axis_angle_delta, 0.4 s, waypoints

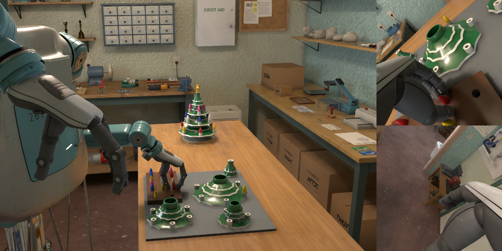R 429 -371 413, 0 0 -100, 100 0 0, 96, tips 15 -12 123, 21 106 124, 4 106 125. L 288 411 39, 0 0 -100, -81 -58 0, 20, tips 15 -29 124, 24 -64 125, 6 -64 125. Base. Camera 707 -797 619, -28 92 -28, 96 28 -2

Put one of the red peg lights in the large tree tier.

right position: 0.0 0.0 0.0
left position: 0.0 0.0 0.1; rotation: -0.44 -0.90 0.03 0.2; gripper: 0.5; thumb: 0.0 -0.8 0.0; index: 0.0 0.8 0.0; middle: 0.0 0.8 0.0
base: 0.0 -0.1 0.0
